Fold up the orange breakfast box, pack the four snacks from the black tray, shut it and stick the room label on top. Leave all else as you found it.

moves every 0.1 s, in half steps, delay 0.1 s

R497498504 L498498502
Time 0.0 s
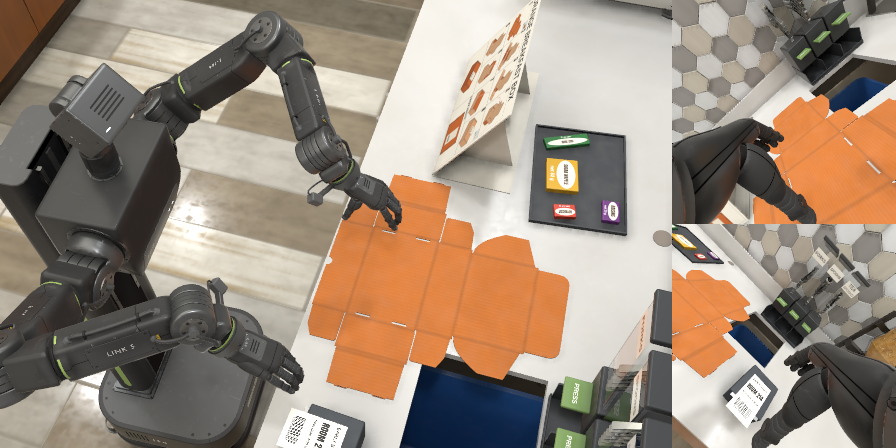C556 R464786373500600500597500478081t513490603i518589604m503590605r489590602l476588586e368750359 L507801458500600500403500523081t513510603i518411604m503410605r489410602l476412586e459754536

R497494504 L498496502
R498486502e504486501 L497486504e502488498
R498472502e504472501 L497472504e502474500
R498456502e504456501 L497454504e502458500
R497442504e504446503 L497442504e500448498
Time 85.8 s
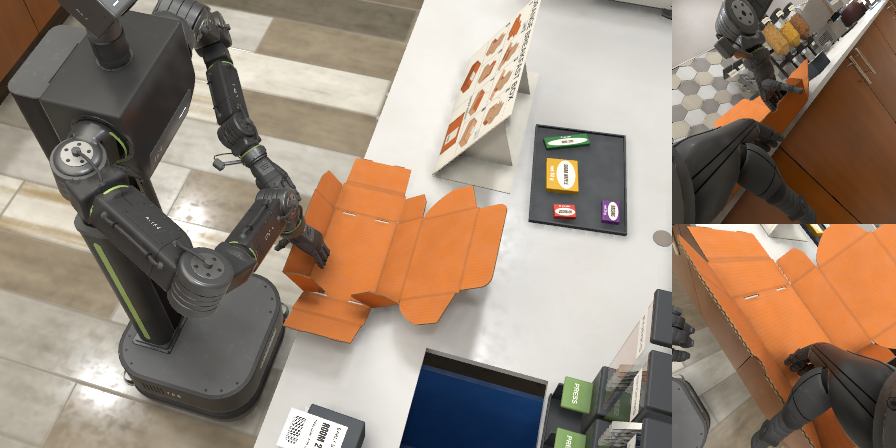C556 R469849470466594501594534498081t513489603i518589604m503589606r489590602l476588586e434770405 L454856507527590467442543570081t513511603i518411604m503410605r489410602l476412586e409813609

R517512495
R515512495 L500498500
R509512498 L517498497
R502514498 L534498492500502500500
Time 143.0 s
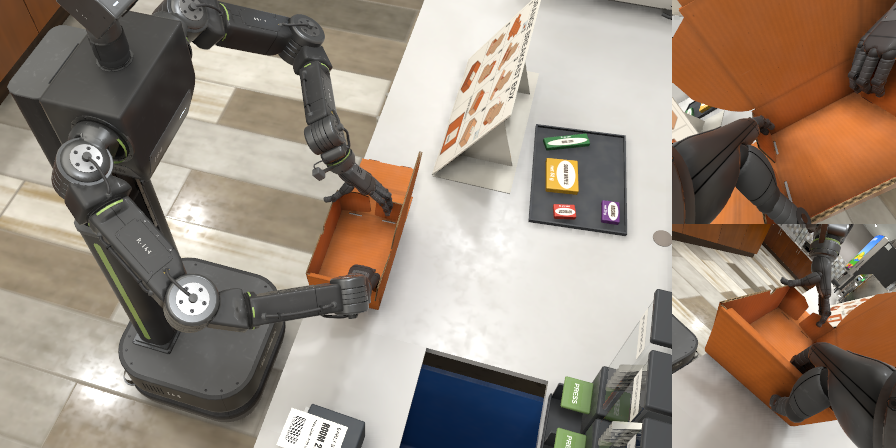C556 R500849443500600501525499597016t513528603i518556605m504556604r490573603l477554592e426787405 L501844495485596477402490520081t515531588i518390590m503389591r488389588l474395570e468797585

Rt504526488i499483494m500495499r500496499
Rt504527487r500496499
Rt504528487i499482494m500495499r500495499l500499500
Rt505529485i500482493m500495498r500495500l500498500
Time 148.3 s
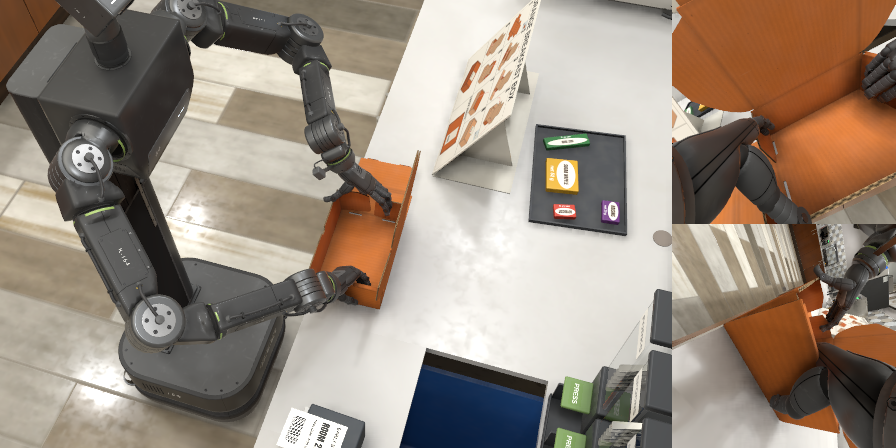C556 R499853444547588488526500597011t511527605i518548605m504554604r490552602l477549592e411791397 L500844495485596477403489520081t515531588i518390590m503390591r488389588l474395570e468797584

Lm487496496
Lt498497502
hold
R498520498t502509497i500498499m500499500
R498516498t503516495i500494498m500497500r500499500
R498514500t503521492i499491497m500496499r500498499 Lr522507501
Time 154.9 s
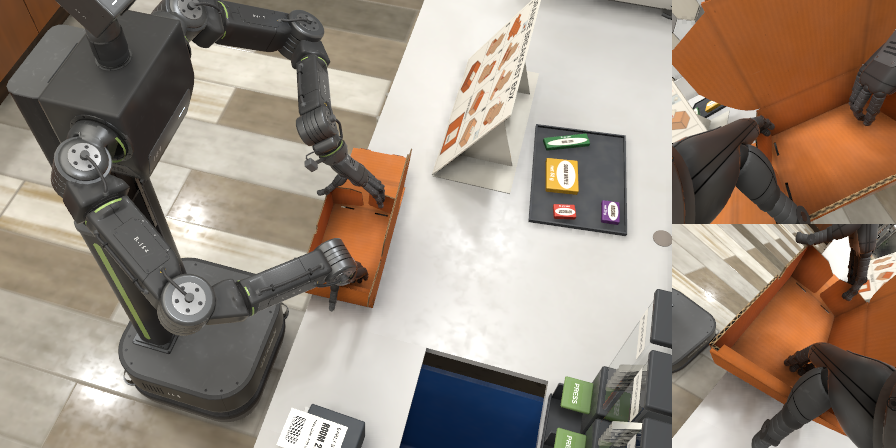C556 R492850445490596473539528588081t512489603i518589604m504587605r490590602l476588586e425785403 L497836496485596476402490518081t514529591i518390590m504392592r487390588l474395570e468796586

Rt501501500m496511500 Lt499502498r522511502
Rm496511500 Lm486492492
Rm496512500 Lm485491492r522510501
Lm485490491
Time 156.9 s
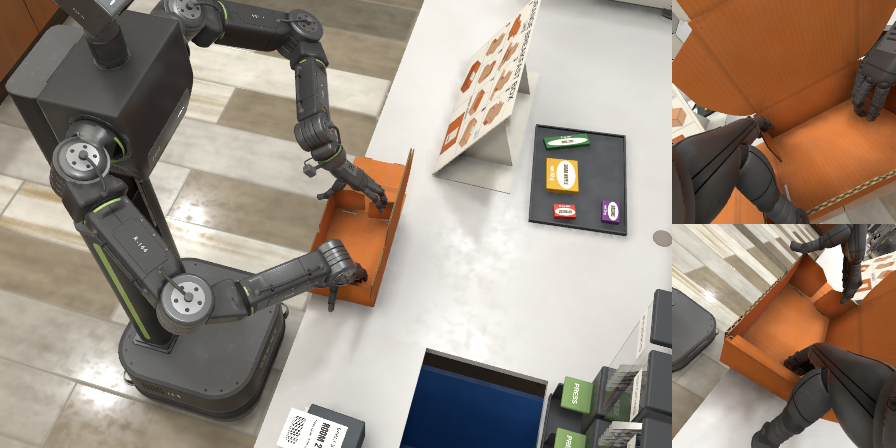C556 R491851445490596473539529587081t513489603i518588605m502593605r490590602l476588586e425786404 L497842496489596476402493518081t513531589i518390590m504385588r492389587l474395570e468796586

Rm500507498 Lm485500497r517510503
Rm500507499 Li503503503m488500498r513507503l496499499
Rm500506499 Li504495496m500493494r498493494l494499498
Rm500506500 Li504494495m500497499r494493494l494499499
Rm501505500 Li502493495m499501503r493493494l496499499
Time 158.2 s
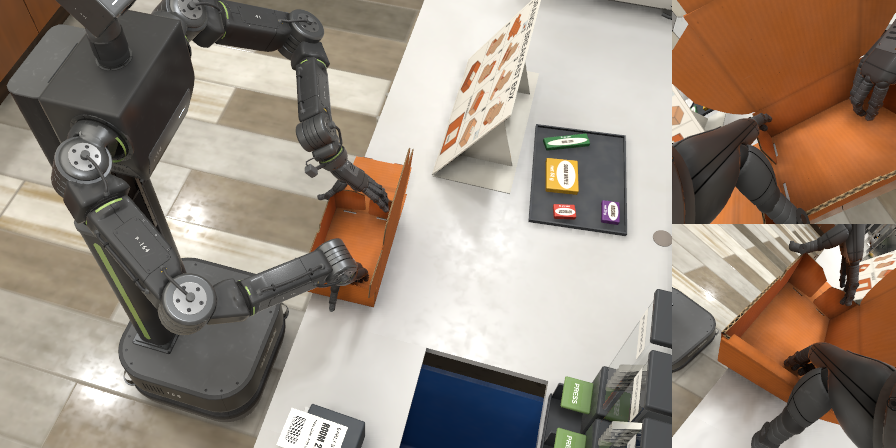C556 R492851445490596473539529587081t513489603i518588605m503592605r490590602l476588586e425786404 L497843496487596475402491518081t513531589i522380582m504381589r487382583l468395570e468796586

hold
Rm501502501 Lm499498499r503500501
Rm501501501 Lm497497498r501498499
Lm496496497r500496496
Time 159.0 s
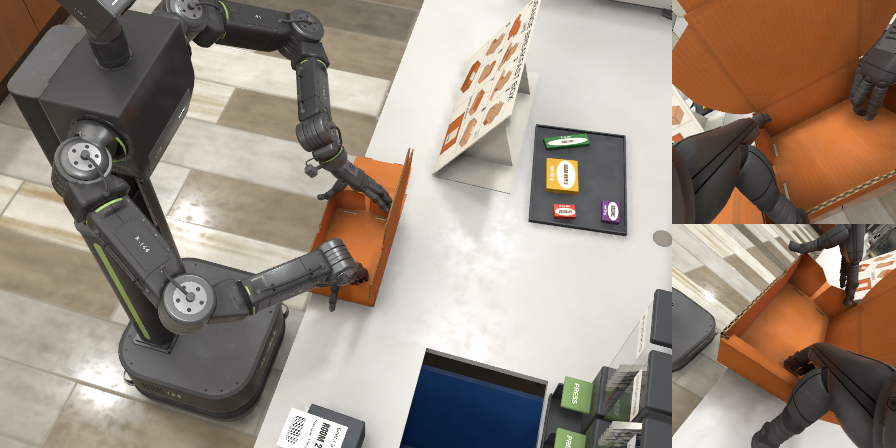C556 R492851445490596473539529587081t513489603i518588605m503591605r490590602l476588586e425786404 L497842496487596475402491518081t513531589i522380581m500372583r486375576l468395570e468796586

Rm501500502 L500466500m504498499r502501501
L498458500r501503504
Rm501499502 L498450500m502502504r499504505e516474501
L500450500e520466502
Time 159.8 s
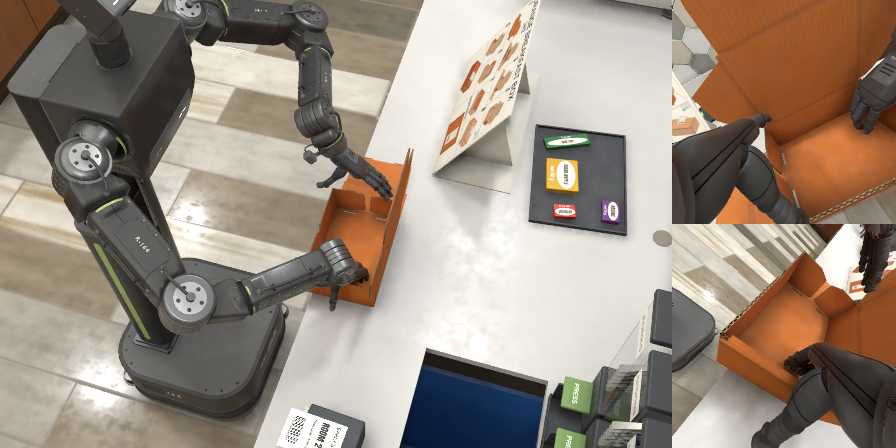C556 R492851445490596473539529587081t513490603i518588605m503591605r490590602l476588586e425786404 L497831496487596475402491518081t513531589i522380581m504373587r486379582l468396570e471790587

Lm500498498
Rm501498501
Lm500499499
hold
Lt500498502i499504504m500502502
Lt500493507i498510511m500509508r500505505l500499499
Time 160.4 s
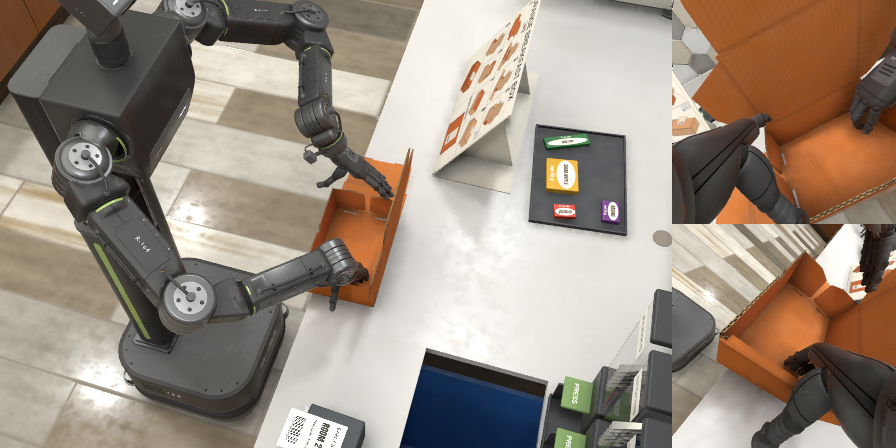C556 R492851445490596473539529587081t513490603i518588605m503590605r490590602l476588586e425786404 L497831496487596475402491518081t513531589i522381582m504371586r486378582l467395570e471790587

Rm501498502 Lt500486511i497522518m499521515r502514512l503504505
Lt501484512i497523517m499531516r503518514l505508509
Rm501497502 Lt502487508i498516510m500528511r503520513l507511511
Lt501492504i498511506r502513507l506512510
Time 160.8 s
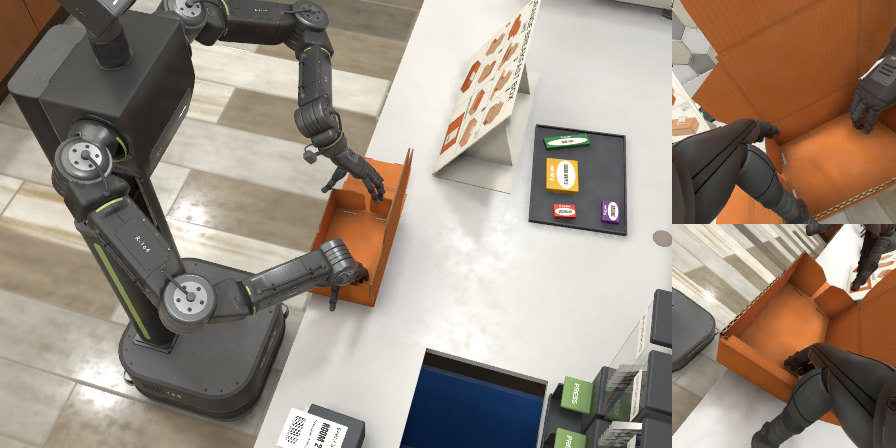C556 R492851445490596473539529587081t513490603i518588605m503591605r490590602l476588586e425786404 L497832496487596475402491518081t514514602i519404601m503403604r488397597l472403579e471790587

Lt499496501m500508501r501512505
Lr501508502
Ll501503502
hold
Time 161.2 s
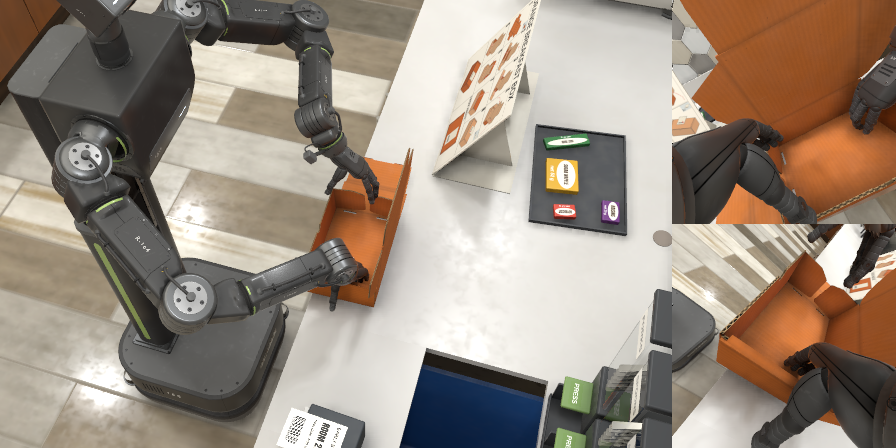C556 R492851445490596473539529587081t513490603i518588605m503590605r490590602l476588586e425786404 L497832496487596475402491518081t513510603i517411604m503410605r490410602l476411585e471790587

Ll500501501
Rm501496502
hold
Rm502496503
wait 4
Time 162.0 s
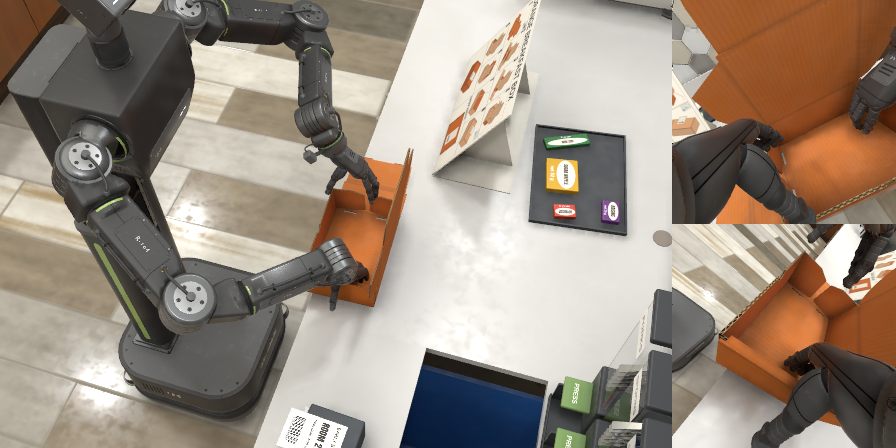C556 R492851446490596473539529587081t513490603i518588605m503590605r490590602l476588586e425786404 L497832496487596475402491518081t513510603i517411604m503410605r490410602l476412586e471790587

hold
hold
Rm501496501
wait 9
L498504540499508496500
L497508579498518491500
Rm501495503 L499514602496528487500
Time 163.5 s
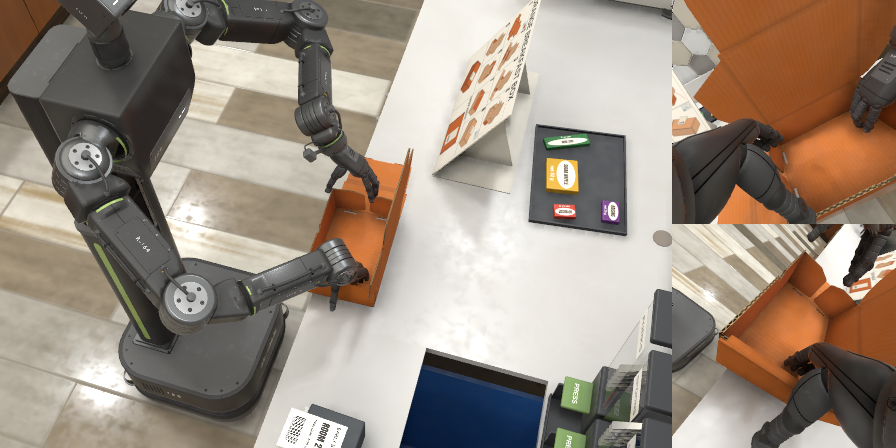C556 R492851445490596473539529587081t513490603i518588605m504590605r490590602l476588586e425786404 L497832501488596475403493522081t513510603i517411604m503410605r490410602l476412586e469788593

L500516600495538485500
L502520588495544483500
L501522580494546480500
L502522576494546480500
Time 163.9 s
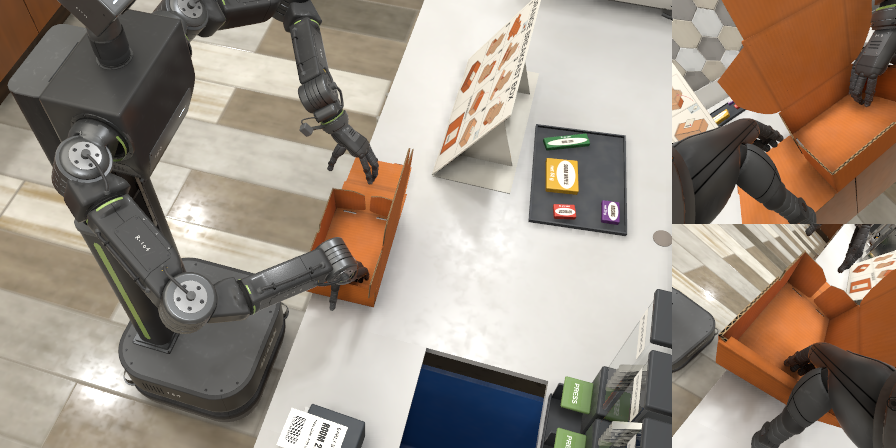C556 R492851446490596473539529587081t513490603i518588605m503589606r490590602l476588586e425786404 L498835517491596475410504544081t513510603i517411604m503410605r490410602l476412586e459781610

Rm502496502 L502522574493546482500
L502520576495546483500
L502518574493544482500
L503516568493540482500
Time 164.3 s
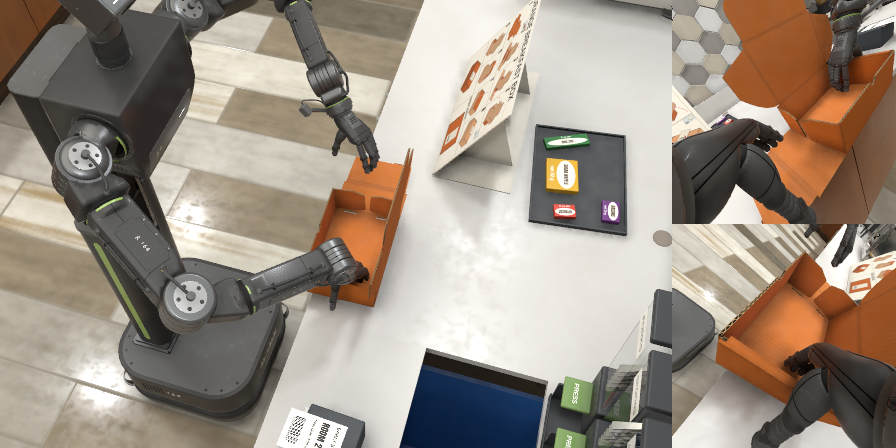C556 R492851446490596473539529587081t513490603i518588605m503589606r490590602l476588586e425786404 L498839528494596474424512564081t513510603i517411604m503410605r490410602l476412586e453775617

L505514558495536483500
Rm502496501 L506514554497532485500
L506514554497532485500
L504516554495532485500
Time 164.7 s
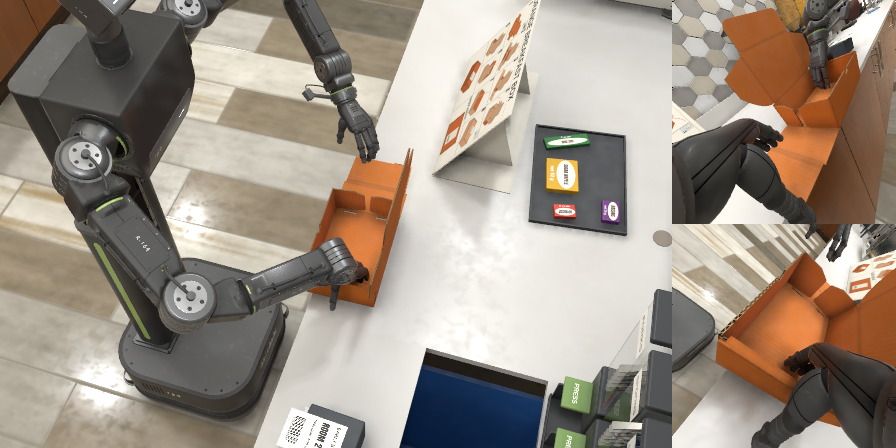C556 R492851446490596473539529587081t513490603i518588605m503590605r490590602l476588586e425786404 L499841538497596472440520578081t513510603i517411604m503410605r490410602l476412586e449769621

L503516558495536483500
Rm501496502 L503516562493540482500
L503516568492544480500
L503516572492546480500
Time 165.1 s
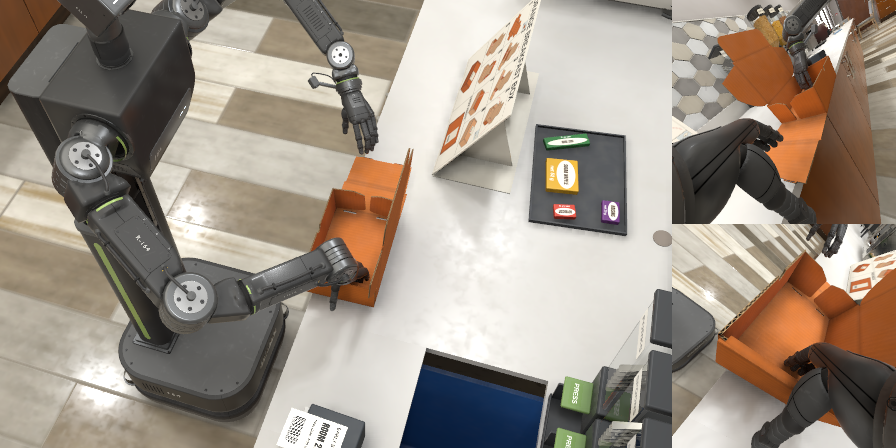C556 R492851446490596472539529587081t513490603i518588605m503590605r490590602l476588586e425786404 L500845550499595470463528589081t513510603i517411604m503410605r490410602l476412586e445770623

L503518572492546478500
L503524570492544480500
L499540561485536483500
L490566545476526487500e501574476
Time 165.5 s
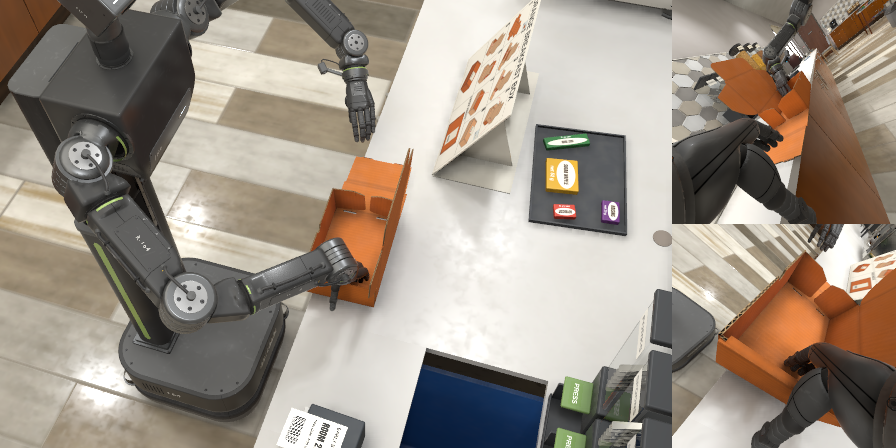C556 R492851446490596472539529587081t513490603i518588605m503590605r490590602l476588586e425786404 L501849562502593464489536593081t513510603i517411604m503410605r490410602l476412586e445774622

Rm502496503 L482588529469514490500e492602466
L481600515469506494500e489620453
L482596499476502498500e488612447
L484578475486500499500e489590451
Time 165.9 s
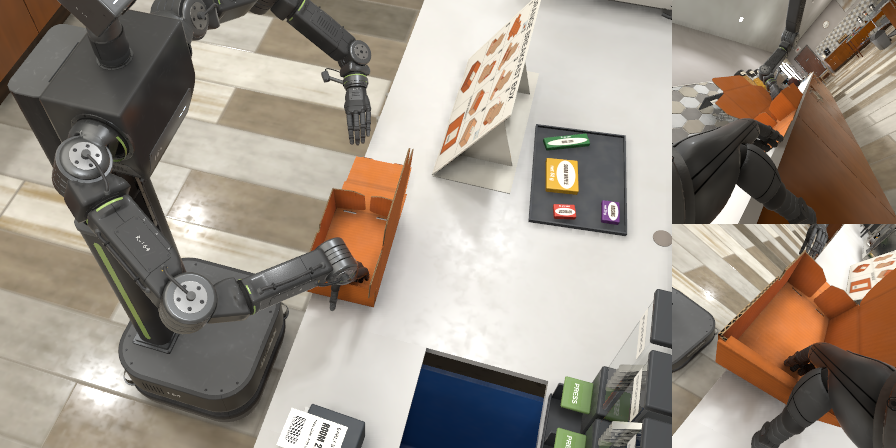C556 R492851446490596473539529587081t513490603i518588605m503589606r490590602l476588586e425786404 L498863565503585448497552585081t513510603i517411604m503410605r490410602l476412586e444791616

L485554452e489562463
Rm501497502 L486528436e486538479
L485500438e480520496
L490466455e477500514
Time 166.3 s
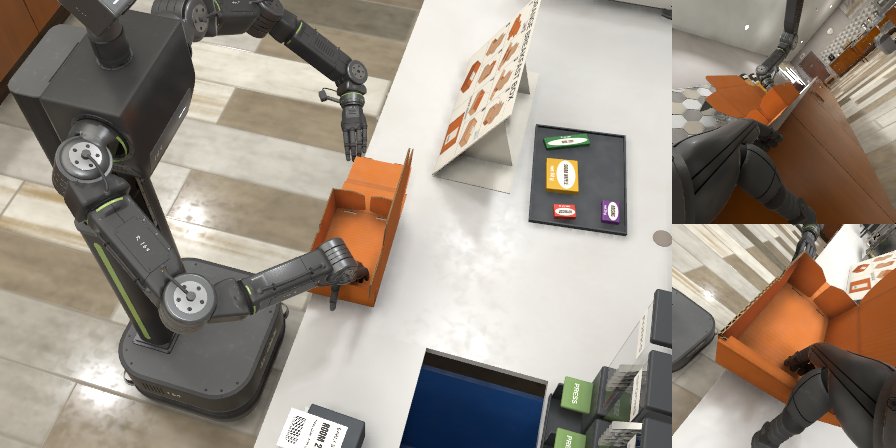C556 R492851446490596473539529587081t513490603i518588605m503590606r490590602l476588586e425786404 L496870557502584446497555584081t513510603i517411604m503410605r490410602l476412586e441800611

Rm501497501 L495440473e473486523
L501426484e475480526
L506424481500502500500e482486519
L513426474500506500500r499499500e496490509
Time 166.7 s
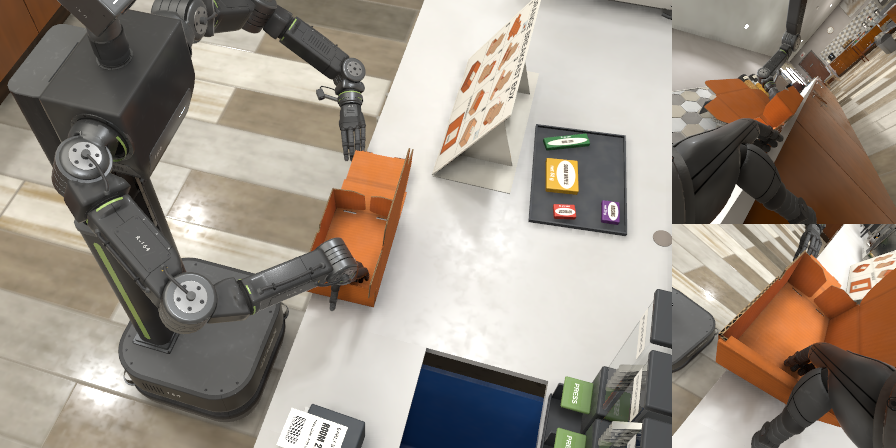C556 R492851446490596473539529587081t513490603i518588605m503590605r490590602l476588586e425786404 L496860553503584446497554584081t513510603i517411604m503410605r490411602l476412586e437797615

Rm502497502 L519430465500508500500e512490502
L524434462500510500500
L525436456500510500500m499498500
L521440451500512500500
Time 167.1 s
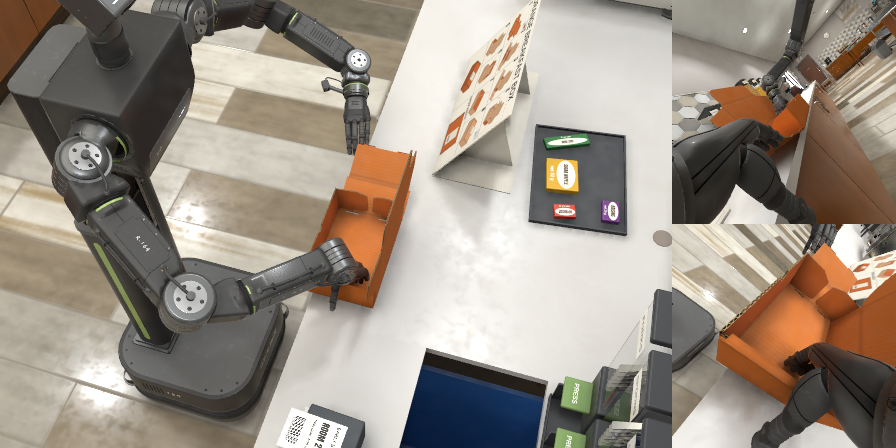C556 R492851446490596472539529587081t513490603i518588605m503589605r490590602l476588586e425786404 L499849548500584446501554584081t513510603i517411604m504412605r489410602l476412586e440795615

L519442444500514500500m499497500
Rm503499502 L513446439500516500500
L512450437498516500500
Rm503500501 L510456435498514500500m499498499
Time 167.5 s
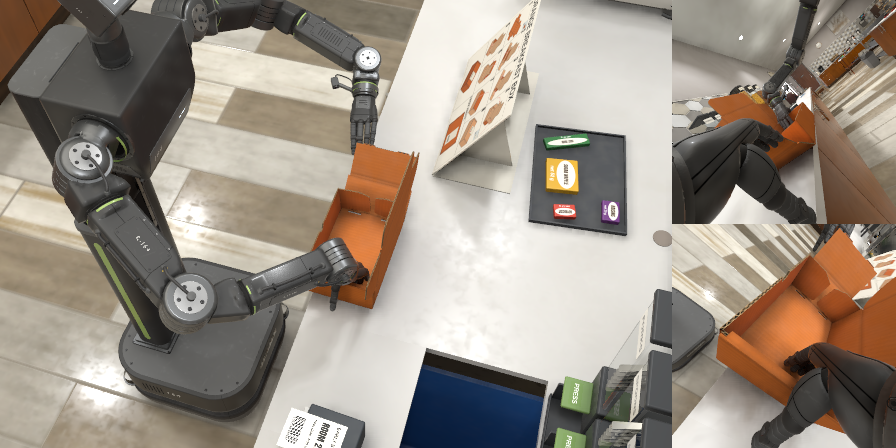C556 R492851446490596472539529587081t513490603i518588605m503588605r490590602l476588586e425786404 L502840539495584446509554584081t513510603i517411604m503411606r489409602l476412586e445795612

Rm503500501 L507462430496514499500
L507466428496514501500
L506474424494512501500e539514456
Rm503501501 L507480422494510501500
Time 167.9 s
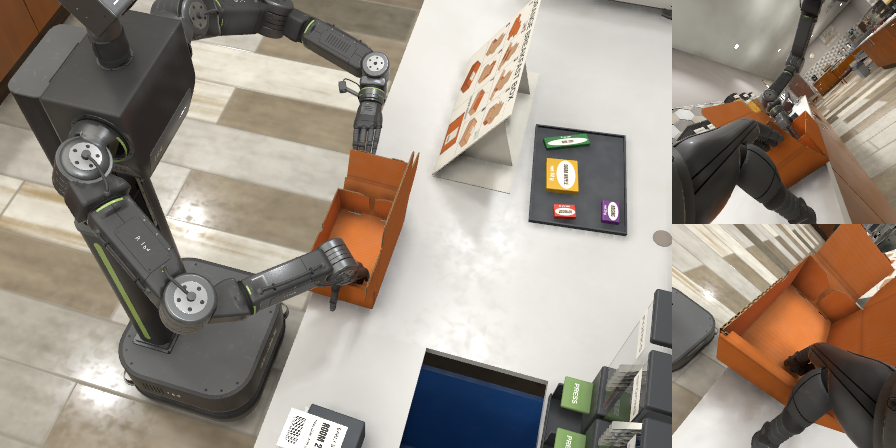C556 R492851445490596472539529587081t513490603i518588605m503589605r490590602l476588586e425786404 L503834527490583445515556581081t513510603i517412604m503409605r489409602l476412586e451798606

L509486422494508501500m501501500
Rm504501501 L509490422494508501500
L507494432494506501500
L505498454i501498499
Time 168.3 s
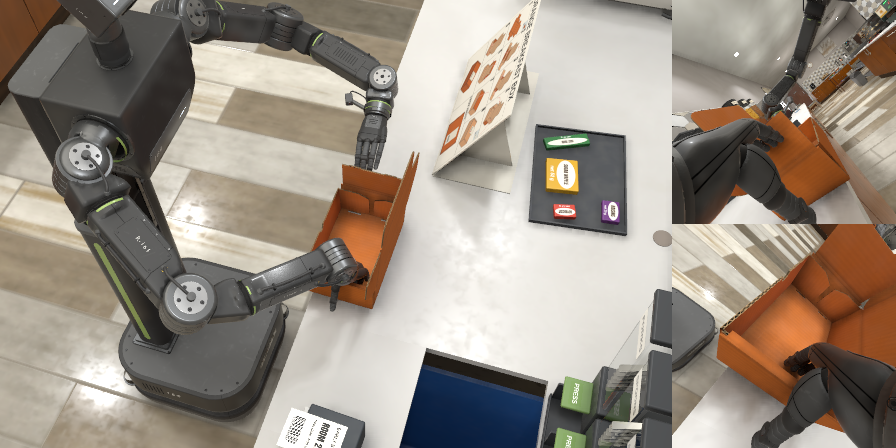C556 R492851445490596472539529587081t513490603i518588605m503589605r490590602l476588586e425786404 L505832516487581443518559579081t513510603i517412604m503410605r489409602l476412586e456800600

Rm504501502 L500498478498502500500
L500498492
Rm503502502 Li500501500
Li500502501
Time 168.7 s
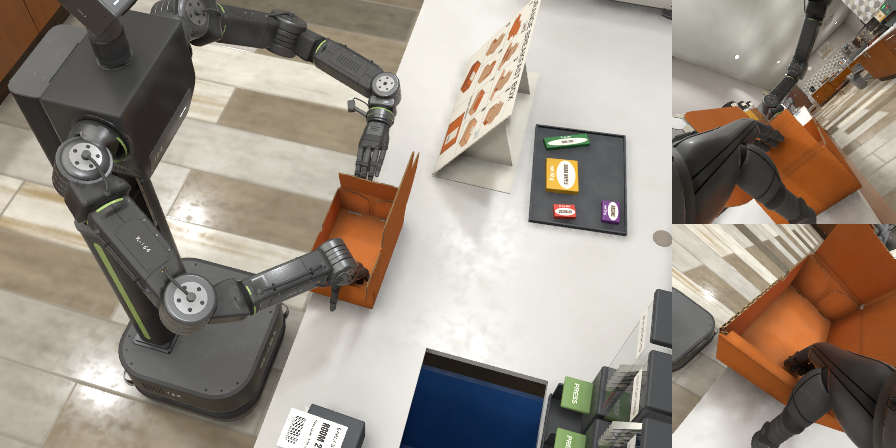C556 R492851445490596472540529587081t513490603i518588605m503589606r490590602l476588586e425786404 L505832512486580442519560578081t513510603i518412604m504411605r489409602l476412586e458802595

Li499504501
L498500498i499503501
Rm504503500 Li500499500
L498502498i500497500m500499501
Li500497499
hold
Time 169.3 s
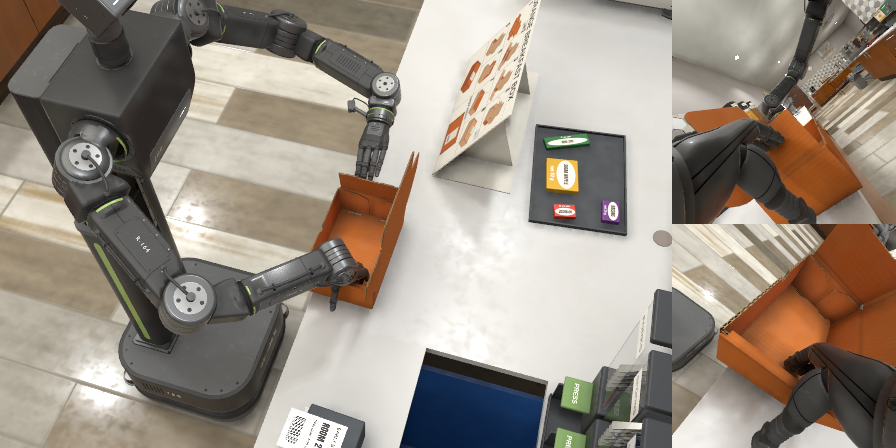C556 R492851445490596472540529587081t513490603i518588605m503589605r490590602l476588586e425786404 L505832512487580441519560578081t513510603i518412605m504411605r489409602l476412586e458802595

Li500499500m499500500
hold
hold
hold
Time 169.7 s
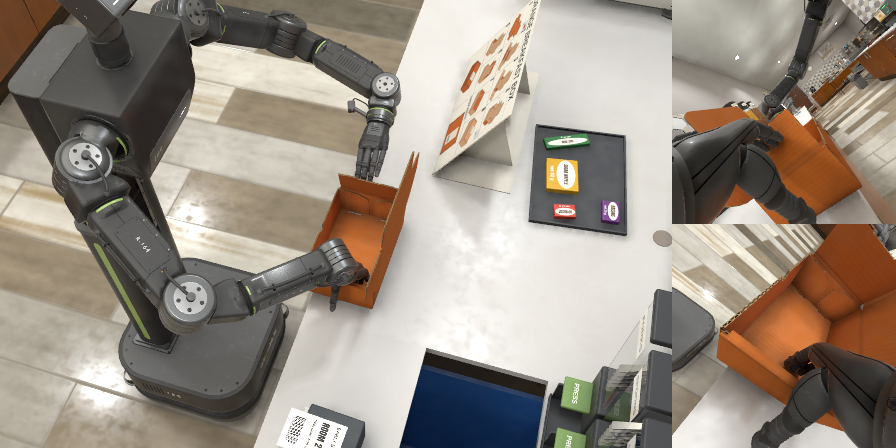C556 R492851445490596472540529587081t513490603i518588605m503589605r490590602l476588586e425786404 L505832512487580441519560578081t513510603i518411604m503410606r489409602l476412586e458802595

hold
L504504480498504500500
Rm503503500 L509510465496510501500
L513516452494514501500
L512520447496514501500
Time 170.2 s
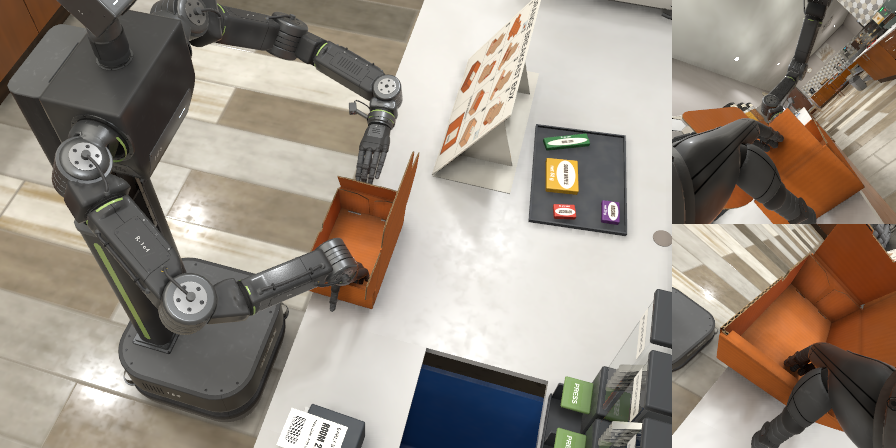C556 R492851445490596472540529587081t513490603i518588605m503589605r490590602l476588586e425786404 L506833510485579441521561576081t513510603i518411604m503411606r489409602l476412586e459803593

Rm504504501 L510528449502510500500
L505534452509506498500m499498499
L507542463520502494500
L509542471526500491500m499499500
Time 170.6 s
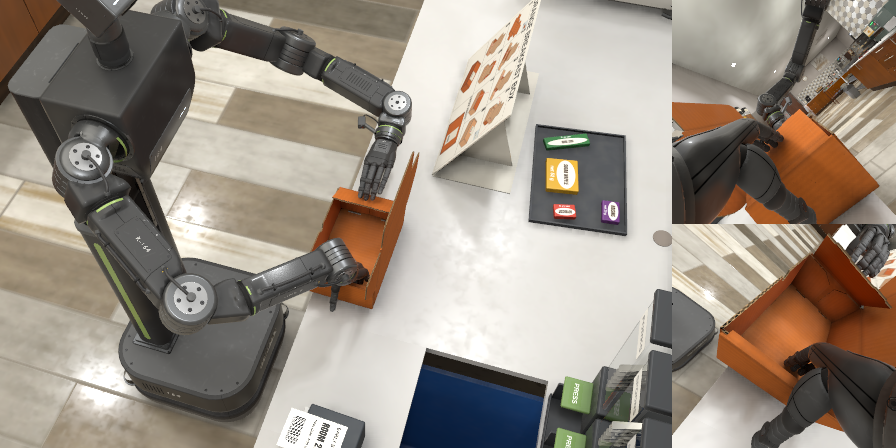C556 R492851445490596472539529587081t513490603i518588605m503589605r490590602l476588586e425786404 L508838502481579442526561575081t513510603i518411604m503410605r489409602l476412586e464805581

L507532483524500492500
hold
Lm500501500
L500502498502498498500m500502500
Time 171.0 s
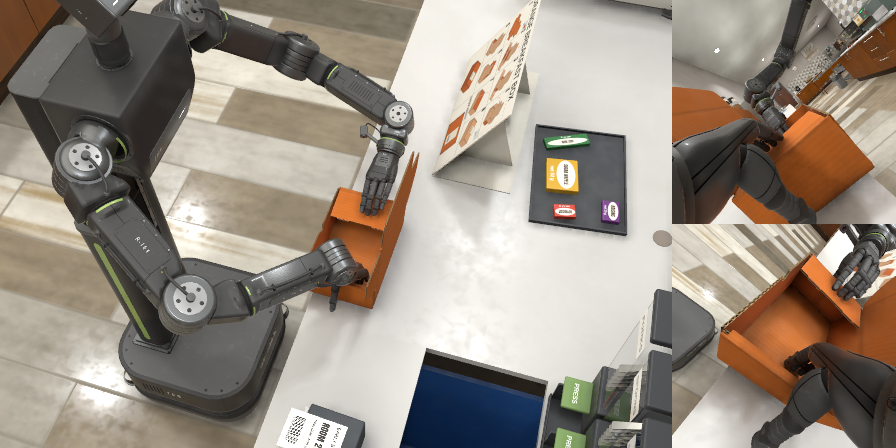C556 R492851445490596472540529587081t513490603i518588605m503590605r490590602l476588586e425786404 L509843499484586451528552581081t513510603i518410604m503408605r489409602l476412586e465804579

hold
Li499502501m500502501
Lm500502501
hold
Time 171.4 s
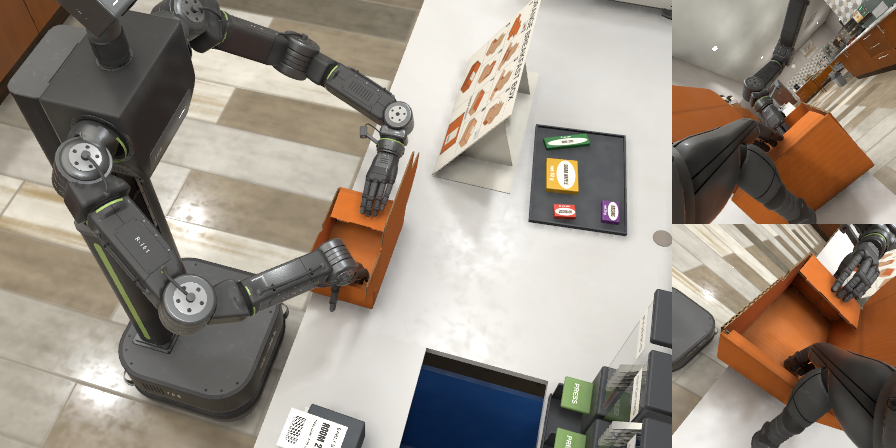C556 R492851445490596472540529587081t513490603i518588605m503590605r490590602l476588586e425786404 L509843499484586451528551581081t513510603i518411604m503409605r489409602l476412586e465804579

Lt500493501r500503500l500501501
L501500496502500498500t500489502i500499500m500501500r500508500l500506503
L501500492t500490501r500513500l501509504
L505500487504500499500t500493500r500511500
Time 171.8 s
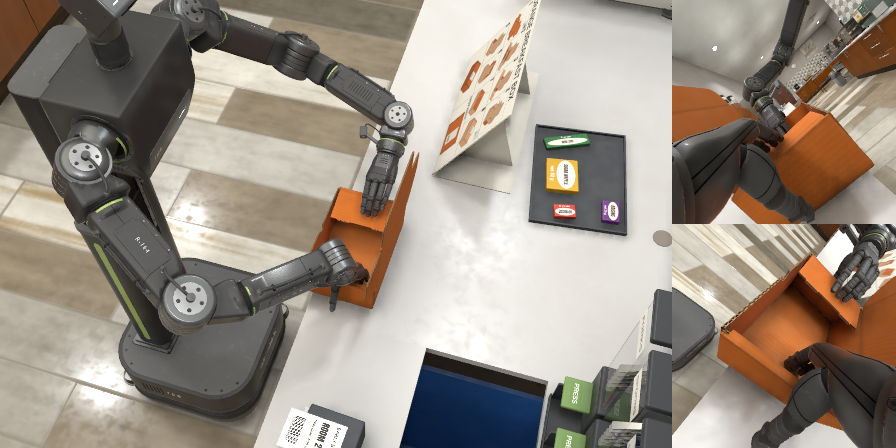C556 R492851445490596472540529587081t513490603i518588605m503590605r490590602l476588586e425786404 L509843499485586451528551581081t513505604i518411604m504410605r489413602l476414587e465804579

L505500487504500499500t500499500i500501500r501500500l500498499
L507500487506500499500t500491500i500507502m500505500r500499501l500498499
L505500487506500499500i500507502m500506500r500500501l500499500
L505500485506500499500t500492500i500506502
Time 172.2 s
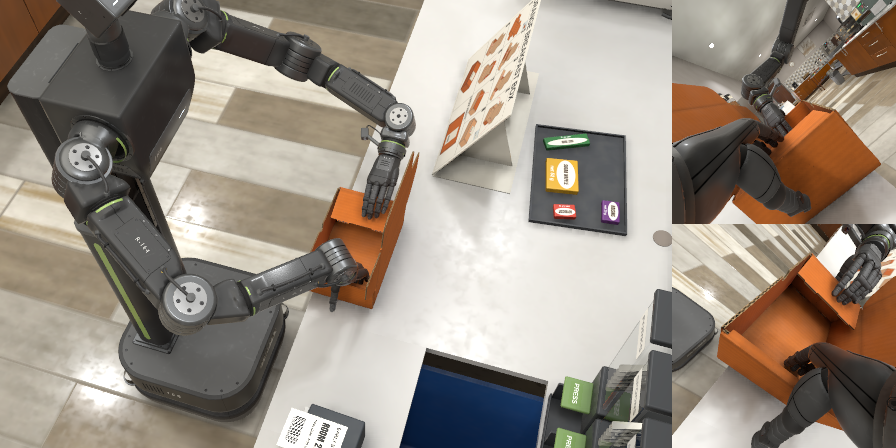C556 R492851445490596472540529587081t513490603i518588605m503590605r490590602l476588586e425786404 L510843497485587454529549582069t513495604i518414605m504413605r490418602l477418588e467803577

L505498485t500493500i499507501m500505500r500501500l500503502
Rm504503501 L505498485505500497500t500494500i499507500m500505500l500505502
L505500485507500497500t499493500m500505500
L503506484518500493500t498491499e514484492
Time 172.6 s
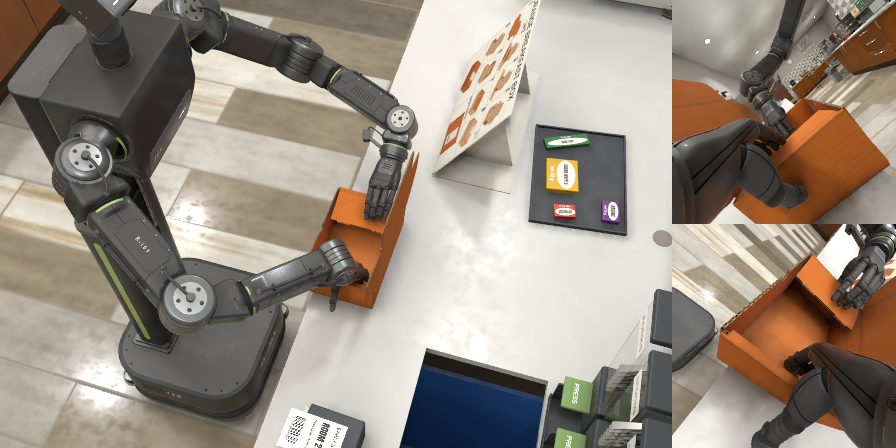C556 R492851445490596472540529587081t513490603i518588605m503589605r490590602l476588586e425786404 L511843495486589456529546584060t515492605i518420606m504419605r490419602l477422590e468802575

L499512484529500489500t497492499i500502500e519476495
L497516483539500485500t495492499
Rm504505501 L495520483544500484500
L495522483546500484500i501500500
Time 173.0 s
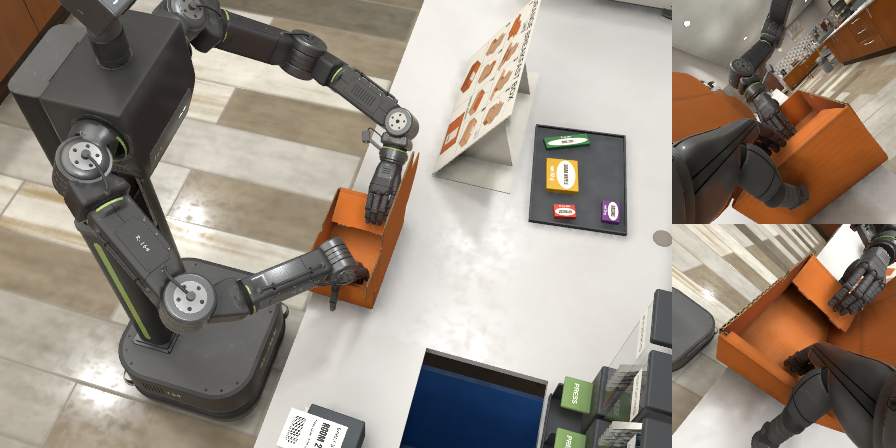C556 R492851445490596472540530587081t513490603i518588605m503589606r490590602l476588586e425786404 L511845494491595472531530590058t515492604i518422605m504421605r490419602l477423591e471798574

L495522485544500484500t496494500i501499500
Rm504505500 L496518487533500488500t497495500m500499500
Rm504505500 Lt498496500i500499500
Lt499495500
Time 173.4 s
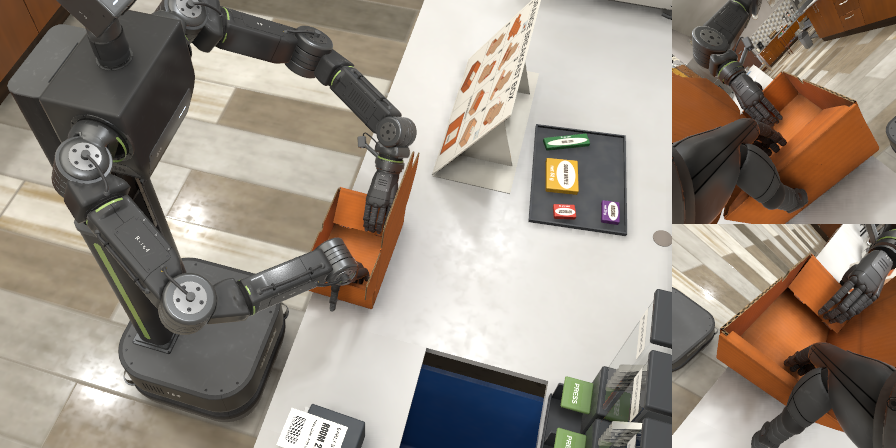C556 R492851445490596472540529587081t513490603i518588605m503589606r490590602l476588586e425786404 L511848493499600493533507594061t512494604i519420605m504421605r490419602l477423591e474795571

Rm504505499 Lt499491500i500501500m500501500
Lt500486500i500503501r500501500
Lt500484499i499504500
Lt500486499
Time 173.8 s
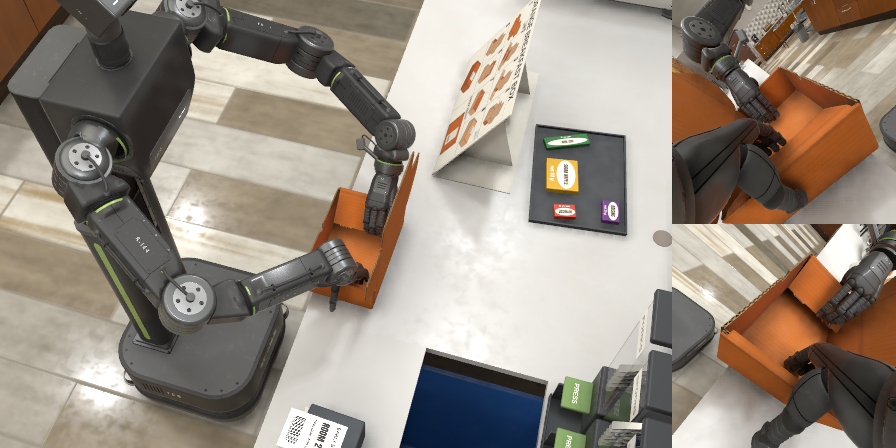C556 R492851445490596472540529587081t513490603i518588605m503590605r490590602l476588586e425786404 L511848493500600495533505594061t513494604i519420606m504421605r490419602l477423591e474795571

Li499503500r500501500
Lt500489500i500502501
Lt500492500i500501501
Rm504505501 Lt499494500i500500501
Lt500482498i500504500m500502500r500501500
L498504500500500500500t501472495i500510500m500505500r500503500
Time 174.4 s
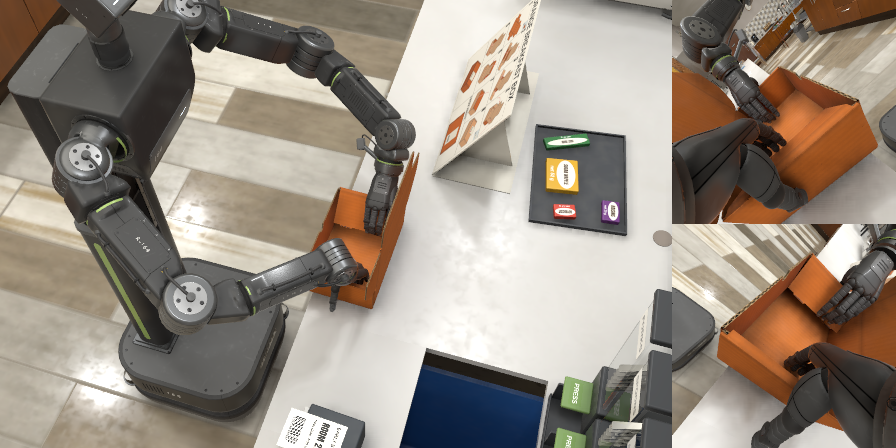C556 R492851445490596472540529587081t513490603i518588605m503590605r490590602l476588586e425786404 L511848493500600495533505594061t513494604i518420606m504421605r490420602l477423591e474795571

L499504504502500500500t501471495
L499504504t502470494i500511500m500507500r500503500l500502501
Rm504506500 L500502502t502472493i499510500r500503500
Rm504507500 L500502500t502471492i499513499m500508500r500503500l500506501
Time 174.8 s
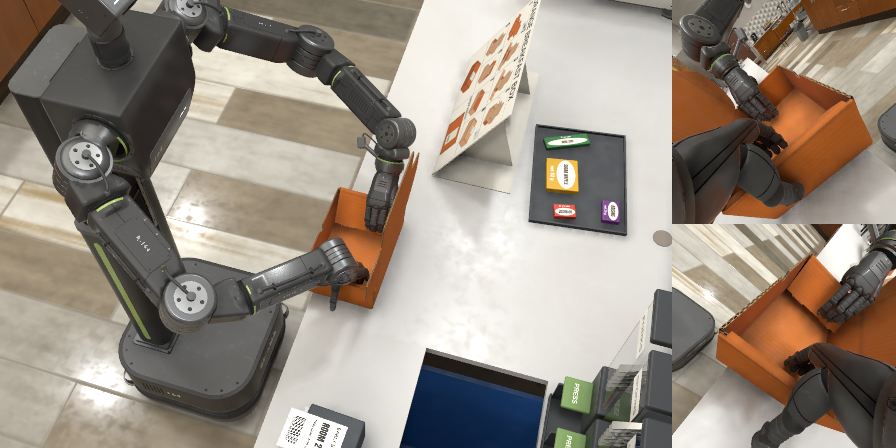C556 R492851445490595472540530587081t513490603i518588605m503588606r490590602l476588586e425786404 L512848495500600496532504595045t513485604i518427606m504427605r490424602l477424591e474794572

L498502500502500500500t502470490i499513498m500508499r500504500l500507500
Rm504508499 L498502500t502470490i500514498m500508499r500504500l500507500
L500502502t503470489i500513498m500508499r500504500l500506500
Rm502512498 L500502502500500498500t503472489i500513498m500507499r500504500l500505500
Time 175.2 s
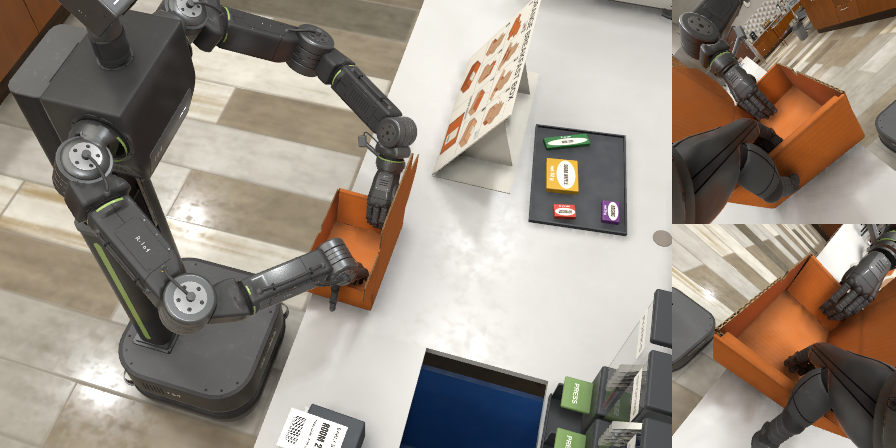C556 R492851445490595472539530587081t513490603i518588605m505585606r490590602l476588586e425786404 L512849496500600497532503595024t513473602i517437605m504436604r490429602l477432592e474794572

Rm502514498 L499500504t503474489i500513497m500507499r500504500l500505500
Rm501515498 L501502504t502474488i500515496m500507498r500505499l500504500
Rm501515498 L503502507502500500500t503474487i499517496m500509498r500505499
Rm501516498 L502504509t503473486i499518495r500505499l500502500
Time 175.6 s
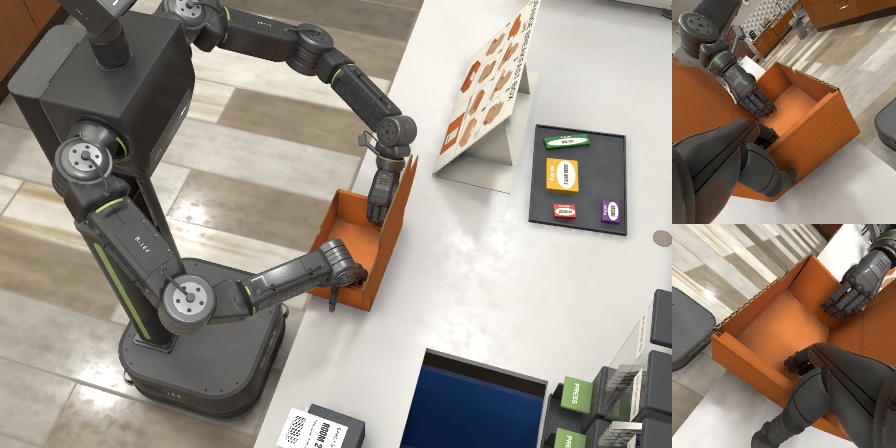C556 R492851445490595472539530587081t513490603i518588605m505586606r490590602l476588586e425786404 L513849497501600497532502595019t513469602i518438605m504437604r490434602l477438592e474794573

Rm500516497 Lt503473486m500510498r500504500
Rm500517497 L503504507t503473485i500520494m500511497r500504500
Rm500517497 L503504507502500498500
Rm500517497 Lt504471484i499521494m500512497r500504500
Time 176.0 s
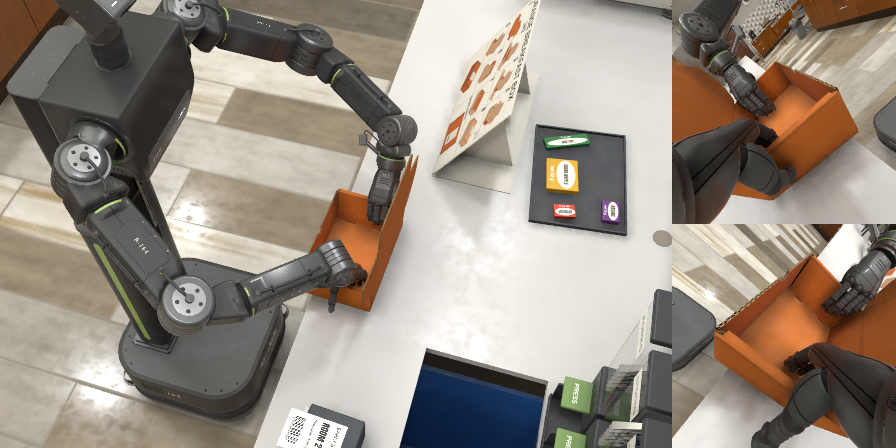C556 R492851444490595472539530587081t513490603i518588605m504587605r490590602l476588586e425786404 L513849497500600498532502595018t513468602i518438605m503437604r490437602l477439592e474794573

hold
Rm499518496 Lt504470482i499522493m500513496r500505499
hold
L503502505t504469481i500524493r500506499
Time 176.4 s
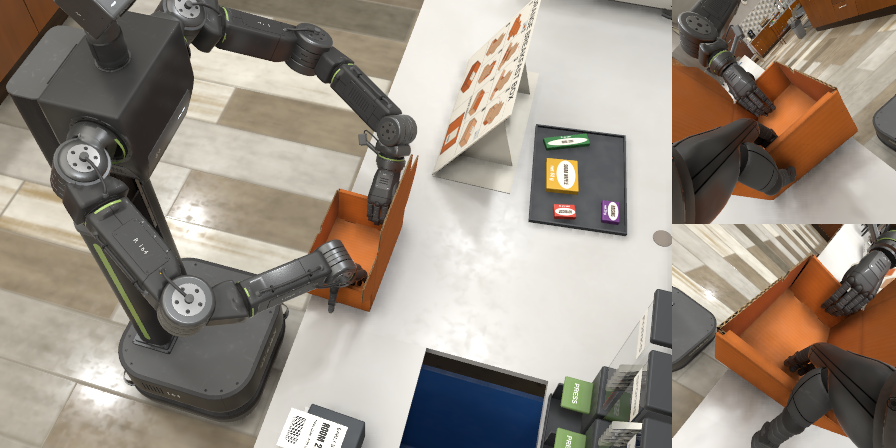C556 R491851444490595472539530587081t513490603i518588605m504588605r490590602l476588586e425786404 L513849497501600498533501594017t513467602i517438605m503437605r490437602l477439592e474794573

Rm499519496 L503498505t505468480i500524492m501514496
L503494505t505468480i500524492m501514496l500502500
Rm499520495 L502490502t505468480m501513496r500505499l500503500
Rm498521495 Lt504471481m500508498r500504500l500504500
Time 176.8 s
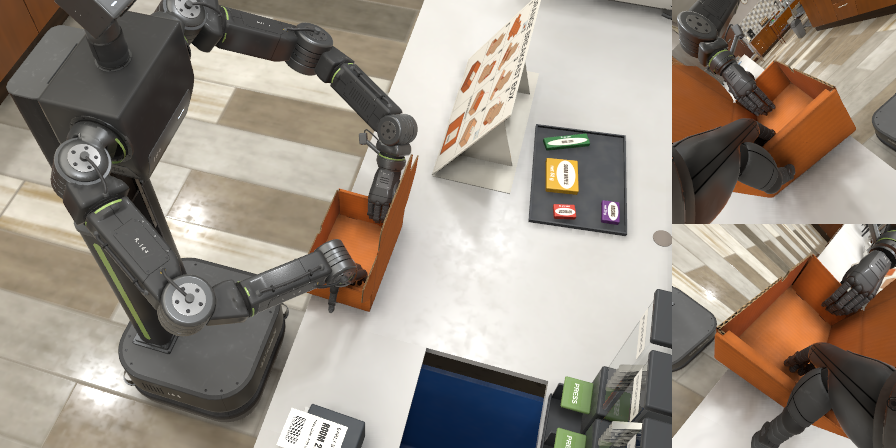C556 R492851445490595472539530587081t513490603i518588605m504586606r490590602l476588586e425786404 L513849498501600499532501595004t513462601i518446603m504445603r490442601l477440592e474794574

Rm498522495 Li499518493r500504500
Rm498523494 Lm500509497l500503500
Rm498523494 Lt504471481i499519493r500504499
Rm498524494
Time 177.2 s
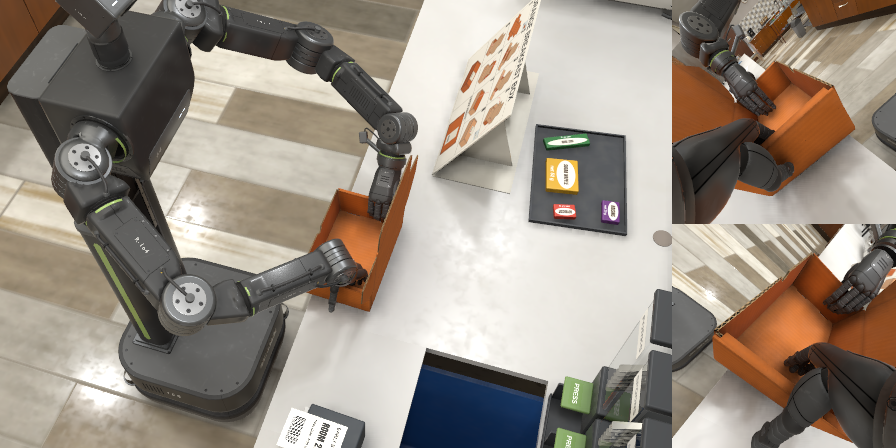C556 R492851445490595472539530587081t513490603i518588605m504586605r490590602l476588586e425786403 L513848498501600499532501595004t513462602i520446604m504445603r490445601l477444592e474794574

Lt504469480m500510497r500504499l500503499
Rm497524493 L498496500
hold
Rm497525493 L498498500498500498500t503472483i497516494m500508497l500501500
L498500500494500489500t501479489i497511496m500506497
Rm497525493 L496502501492500478500t500487494i497507498m500503498r500502500
